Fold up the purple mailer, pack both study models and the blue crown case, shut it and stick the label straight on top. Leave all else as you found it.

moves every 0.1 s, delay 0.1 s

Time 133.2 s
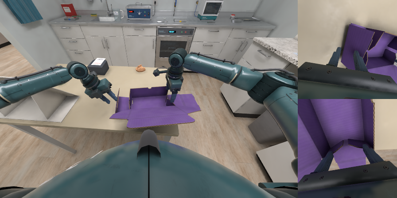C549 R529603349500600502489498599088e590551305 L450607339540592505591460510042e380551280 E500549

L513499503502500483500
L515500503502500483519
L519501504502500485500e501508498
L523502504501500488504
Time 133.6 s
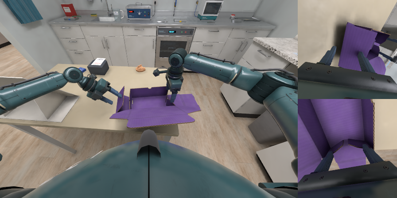C549 R529603349500600502489498599087e590551305 L456606340563577508577437508070e378555276 E500549

L525502504500500493500
L524503503500500498492
L523500503500500502500
L522498503499500505491
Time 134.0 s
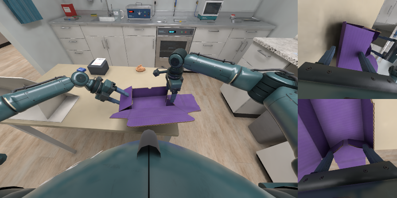C549 R529603349500600502489498599087e590551305 L466606341571569509569428507066e380559279 E500549

L517501503498500509500
L513505502498500512490
L506510501498500515500
L501512501498500517492
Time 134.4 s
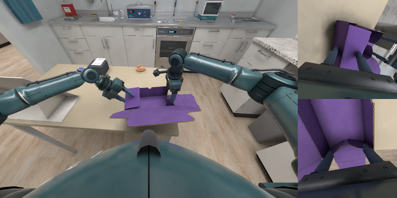C549 R529603349500600502489498599087e590551305 L473606342562578507577437508049e386557287 E500549

L499511501498500518500
L499511501497500519490e519489520
L497515500497500519490e520490519
L495520500497499520490e521493518
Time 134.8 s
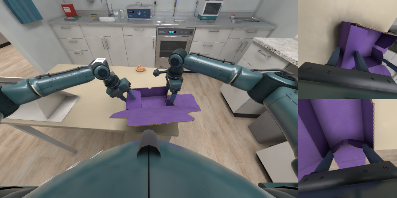C549 R529603349500600502489498599087e590551305 L474608343540591505591459510041e393552295 E500549

L493527499496499521490
L491533499495499522490
L489539497492500520500
L488544495488500519500
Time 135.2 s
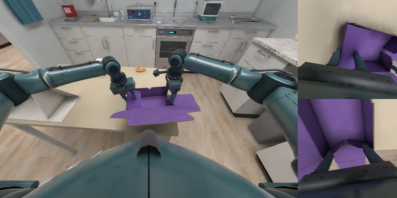C548 R529603350500600502489498599087e589552306 L474607343520598504597480510039e400548302 E500549

R500503504499500500500 L500503504500500499510
hold
R500504502 L500505503
L500503499499500504490
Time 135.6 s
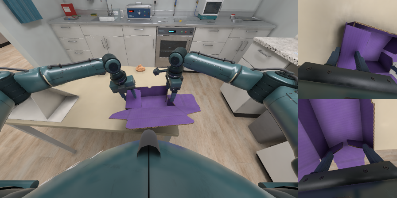C549 R529602350500600503489497599088e590551305 L474606343520598504597479511048e400548300 E500549

hold
hold
hold
R500510498 L499503499499501501491
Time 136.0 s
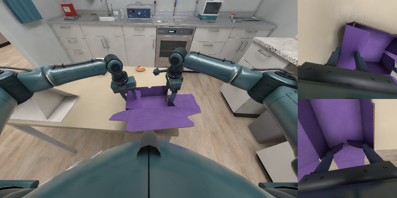C549 R529603350500600502489498599088e589551305 L474607343518598503598482511043e401548301 E500549

R500514497
hold
L500503500499500499500
L501503499500500493500
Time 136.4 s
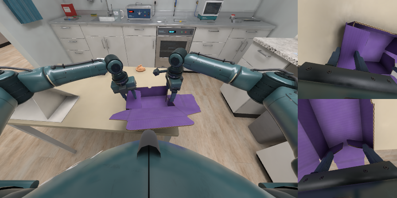C549 R529603350500600503489497599087e590551305 L474607343518598503598482510041e401548302 E500549

L504503499500501486510
R501514497 L506502499501501481513e481511484
L506500500501501480516
L505499500501501481500
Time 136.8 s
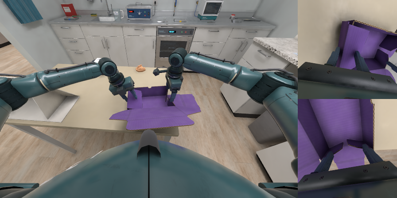C549 R529603350500600503489497599087e590551305 L475607343535593504593464509047e396551297 E500549

L504500500501500482500
L503501500501500489500
hold
hold
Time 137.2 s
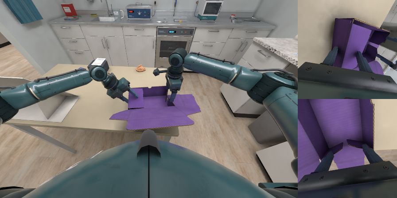C549 R529603350500600503489497599087e590551305 L477607342556582505582443508055e390556291 E500549

hold
L502500501500500500497
L503501500499500502490
L503505500498500508500
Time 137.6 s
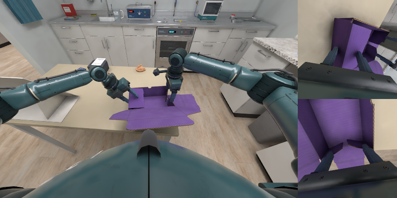C549 R529603350500600503489497599086e590551305 L477607342557582505582443508054e390556291 E500549

L503508500498501514492
L502509500498501516500
L503511500498500517490
L501513500498500517500
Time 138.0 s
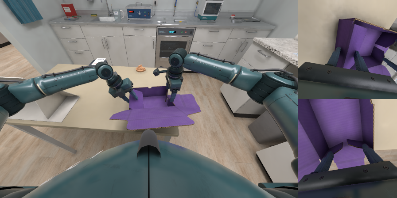C549 R529603350500600503489497599087e590551305 L476609342540592503591460509041e395553296 E500549

L502515500498501516490
L501517500498500516490e523495515
L500517499498500516490e523494514
L498518497494500513500
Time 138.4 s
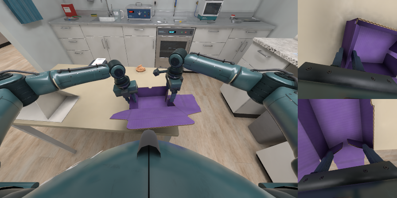C549 R529603350500600503489497599087e590552305 L475613342515599501598485509025e404550303 E500549

L498519494489500508490
L497519492485500504494
L498518489482500501495
L498514489481500500496
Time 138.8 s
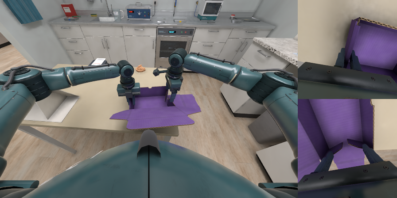C549 R529603350500600503489497599087e590552305 L474617341501599488600500509016e412550307 E500549

L499511490482500499500
L499508493489500499500
L499504497
hold
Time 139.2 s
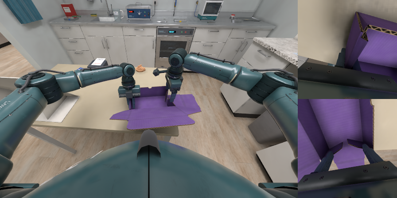C549 R529603350499600503489497599087e590551305 L474620337503594467600501509013e417554308 E500549

hold
L498503498498500501493
L498503498498500501493
L499503499499500501494
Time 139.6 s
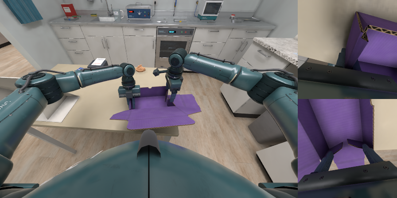C549 R529603350500600503489497599087e590551305 L474620337502594466600501509013e417554308 E500549

L500503499499500500495
L500503499499500500495
hold
hold
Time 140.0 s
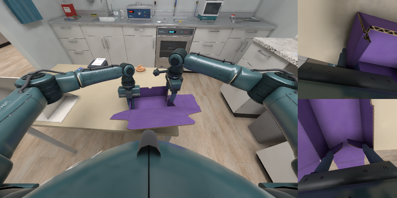C549 R529603350500600503489497599087e590551305 L474620337502594467600501509009e417554308 E500549

hold
hold
L500510499
L499516499
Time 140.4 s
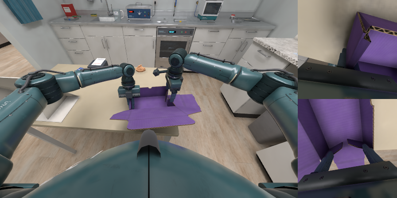C549 R529603350500600503489497599087e590551305 L474620337502594466600501509008e417554308 E500549

L499522499
R501514498 L498528499499500501500
L498527499498500501500
L498525498496500500490
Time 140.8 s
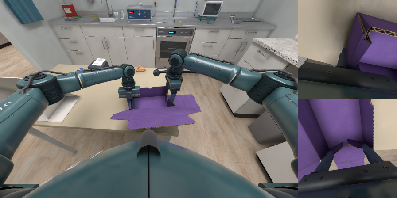C548 R529603351500600503489497599087e589552306 L473621338502595468600501509009e417555309 E500549

hold
hold
hold
hold
L499522496494500500510
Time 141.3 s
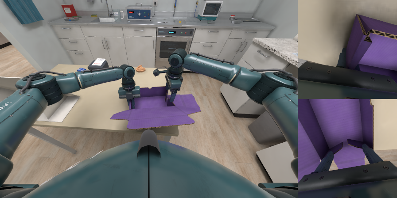C548 R529603351500600503489497599086e589552306 L473622339502596471600501509009e417555309 E500549

L499522496494500500503
hold
hold
R502507499499501500500
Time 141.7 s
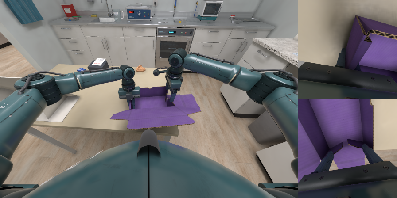C548 R529603350500600503489497599086e589552306 L474623339502596473600500510012e416555308 E500549

R505495499499504500500
R513490500499513499486
R523494504500525500500
R530501505499534500474
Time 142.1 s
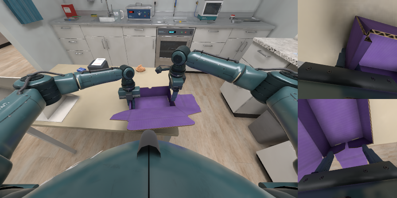C549 R533600349500600502504498600080e591551305 L474623339503596474600500510012e415555308 E500549

R532505505499536500500
R532505504499536500479e519499488
R532505504499536500500
R532504504499536500482
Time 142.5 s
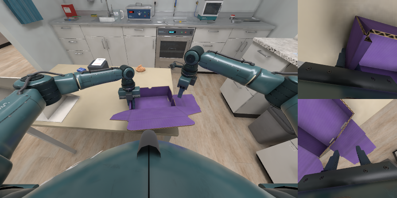C549 R547601350500600501555499583046e600551300 L474623339503596474600500510012e415555308 E500549

R532505504499536500500
R531505504499535500482
R532507504498535499500
R532512504499531499489
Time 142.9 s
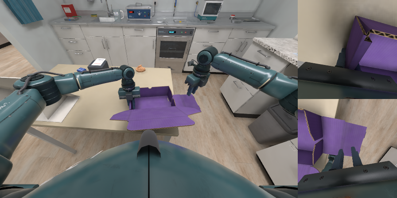C549 R561602351500600500591500542019e607552294 L474623339503596474600500510012e415555308 E500549

R531519504499525500500
R530529504499517500488e510505488
R528538505
R521534503
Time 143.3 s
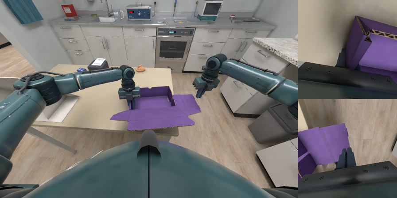C549 R575612352500600499600500510000e611554289 L474623339503596474600500510012e415555308 E500549

R509517502500500500500
hold
R500501502
hold
hold
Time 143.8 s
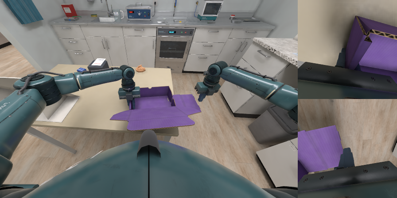C549 R579618352500600499600500510000e612556287 L474623339503596474600500510012e415555308 E500549

hold
R499502503
R499503504
hold
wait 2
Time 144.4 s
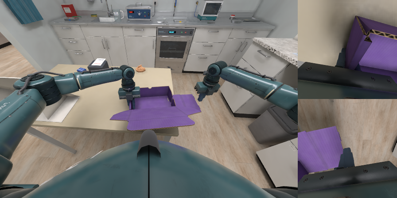C549 R578618353500600499600500510000e612557288 L474623339503596474600500510012e415555308 E500549

R501512502 L497516493
R502522502 L497513493
R499521501
R494512501 L498514494
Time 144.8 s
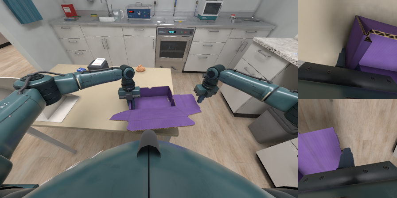C549 R579624353500600499600500510000e611558287 L473622338502596472600500510012e415555307 E500549

R492502501
R493493501
R493484501
R491478501
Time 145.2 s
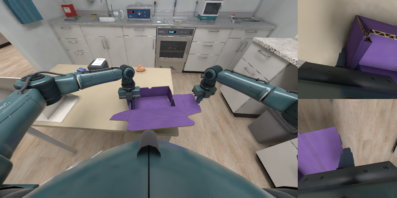C549 R577623353501600499600499509000e610559288 L473622338502596472600501510012e416555308 E500549

R488477501
R485479501
R481482501
R477485501e495494507
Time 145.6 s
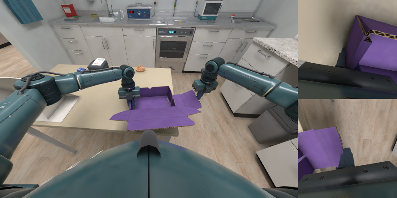C549 R573613352501600499600499510000e610556289 L473623338502596472600500510012e415555308 E500549

R474492500500499502500e493497508
R471498500500499503500e492500508
R469503499499500506500
R473503499498501510515
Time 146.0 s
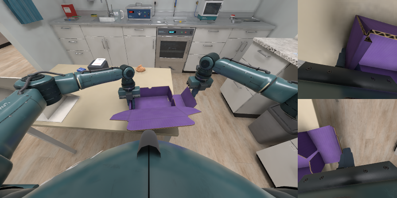C549 R563608352498600499599502510000e608554292 L474622338502596472600500510012e416555308 E500549

R477500499498500515500
R483497500498500518528
R487495500498500519500
R489494501498500519524
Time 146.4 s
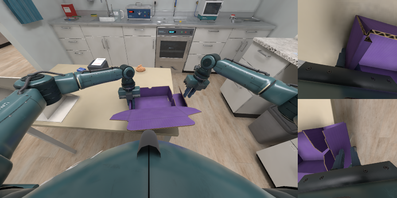C549 R554607351476597497596525510023e608557291 L473622338502596472600500510012e416555308 E500549

R489494501498501519500
R489495501498501519521
R488498500498500519500
R486500500498500518520
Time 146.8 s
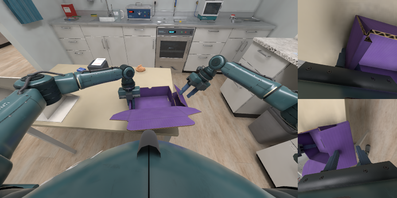C549 R549604350449586494586551508056e610560288 L473622338502596472600500510012e416555308 E500549

R482502500498501516500
R478502500498501514509
R475503499499500510500e495507501
R474503499499500505494
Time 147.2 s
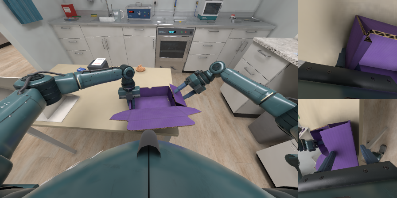C549 R541604349430571493571570506075e610566286 L473622338502596472600500510012e416555308 E500549

R475501499500500500500
R477499499500500496489
R478499499500499493500
R482501500501499491488
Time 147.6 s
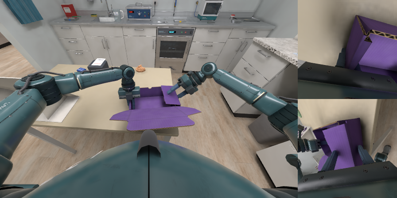C549 R531604348432573493572569507060e607567288 L473622338502596472600500510012e416555308 E500549

R490506500501500487500
R495509501501500484490
R496511501501499482500
R495512501502499482490
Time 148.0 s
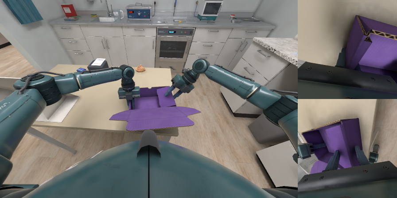C549 R528606348449586494586551508045e603563293 L473623339502596472600500510012e415555308 E500549

R497514501502499482500
R497516501501499483490
R498518501501499483490
R498519500500499483490
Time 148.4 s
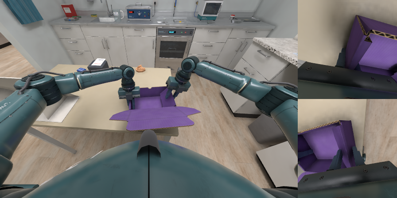C549 R530609349477597498597523509030e597559299 L473623339502596472600501510012e416555308 E500549

R500519498497499485490
R499520496493498488489
R502520492487499491500
R501520488481499495500e479505508
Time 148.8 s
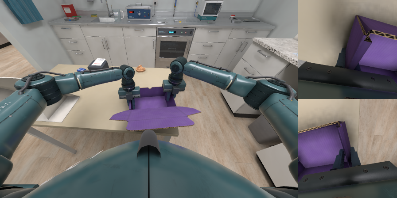C549 R531613349500600493600501509018e589557304 L473623339502596472600501510012e416555308 E500549

R501520486479499498493e480505507
R501518487480499499495e480509505
R500514491486499499497e484510503
R499511495493500500492e494506500
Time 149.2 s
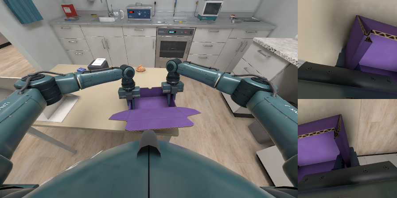C549 R532617345504595468600499510015e581558308 L473622339502596472600501509013e416555308 E500549

R499508497497500500492
R498507497498499500494
R498507497498499500494
R498507497498499500495
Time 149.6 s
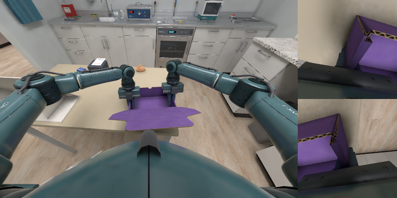C549 R533617344503594466600500509010e580558308 L473622338502596472600501509013e416555308 E500549

R497507497498499500495
R497507498498499500495
hold
hold
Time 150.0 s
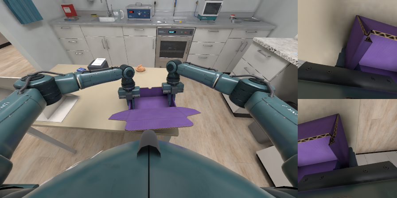C549 R533617344503594466600500509009e580558308 L473622339502596472600501509013e416555308 E500549

hold
R498513498
R499519498
R500525498
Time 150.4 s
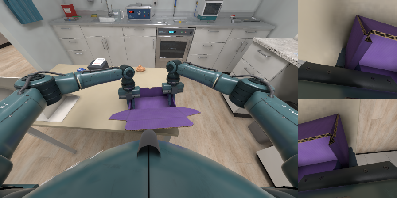C549 R533618345503594466600500509009e580559308 L473622339502596472600501509013e416555308 E500549

R500530498
R501528497
hold
R501523495495499500500
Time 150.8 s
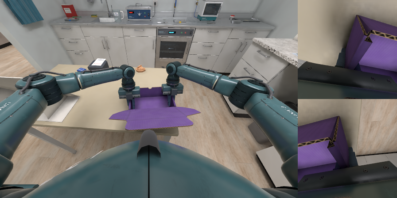C548 R533620346503595470600499509010e580560308 L473622339502596472600501509012e417555309 E500549

hold
hold
hold
R501523495494499500510
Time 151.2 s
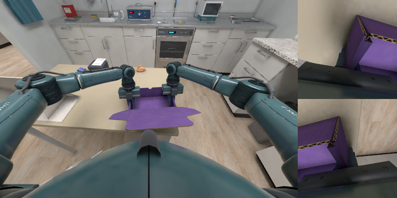C548 R533620346503595470600499509009e580560308 L473622339502596472600501509012e416555309 E500549

R501523495494499500503
R501522495
hold
hold
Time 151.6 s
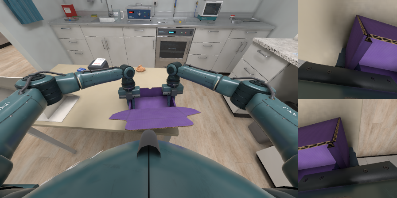C548 R532620346502596472600501509012e581560307 L473622339502596471600501509012e416555308 E500549

hold
R502510496497499498514 L499506498498500501513e500498500
R501498499503499499524 L498497500504500501523
R500483501506499500500 L499485502508500501500
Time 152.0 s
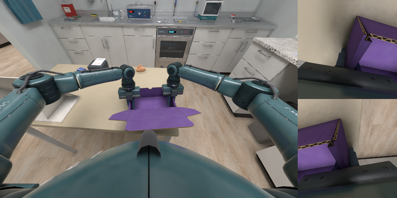C549 R533621345502597476600500509018e583560305 L473622338501597474600502509018e416554307 E500549

R500468505510499501517 L499472505511500501516
R500458507511499501500 L500462506511500501500
R500452507511500501500 L498457505511501501509
R502450504509500501500e512474499 L488464495509504501500e479477492
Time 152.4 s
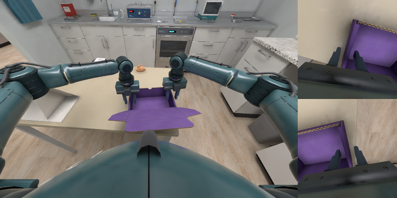C549 R532605347501600492599500510040e589554304 L473609340499600491600502509043e410547306 E500549

R507453497505500501500 L475475484506507501510
R519468484502501500500 L467488476503509500500
R532485472500502500500 L463496472501511500511
R538496467499502500500 L462500470499512500500
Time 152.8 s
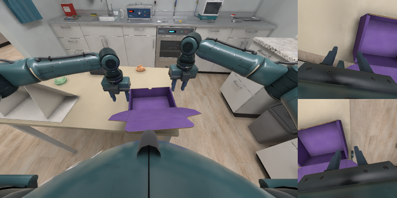C549 R538588343500600500600500509040e597545302 L461599332499600500600501498061e398540300 E500549

R539500465499503500500 L462501470499511500511
R539501464 L461502469499511501500
R539501465499502500500 L461501469499512501511
R540501464499503500500 L460500469499512500500
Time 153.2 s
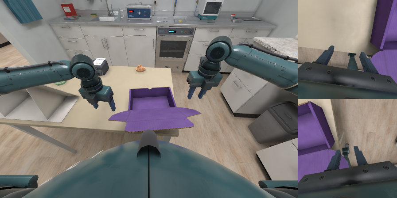C549 R555587327500600500600500506040e614545288 L444599319498600500598502480081e382540285 E500549

R540500464 L461500470499511500511
R539501465499502499500 L462500470500511501500
R538502466499502499500 L462501470500511501509
R534508469500502500500 L463503472499511500500
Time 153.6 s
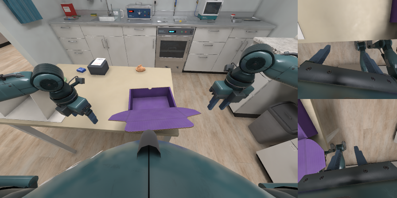C549 R572587312500600499600500502040e627543267 L427598305498600500593502463101e369539264 E500549

R528513475500502500500 L468504476499510500500
R517510486 L481503485
hold
R501501500
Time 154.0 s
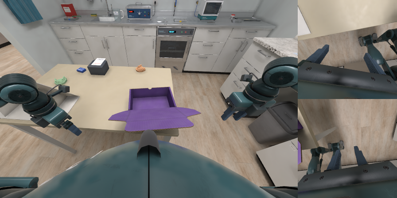C549 R582591303500600500600500500040e633540249 L416599297499600500588501453105e365539244 E500549

hold
hold
hold
R500500499
L499500500
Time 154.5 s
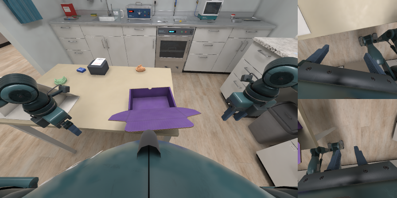C549 R582591303500600499600500500040e633540249 L417599297498600499588501453105e365539244 E500549

R501499499
hold
hold
hold
